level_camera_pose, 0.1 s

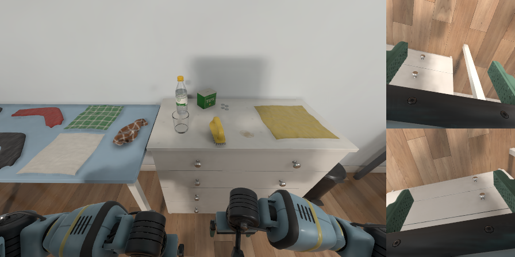R 125 590 152, 0 100 0, -100 0 0, 110. L -97 574 91, 0 100 0, -100 0 0, 110. Base. Head 0 40. Camera 1336, 0 64 77, 100 0 0
R531648288500600500400500500110 L476643273500600500400500500110 B500500500 E500500

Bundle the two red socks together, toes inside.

B500518500
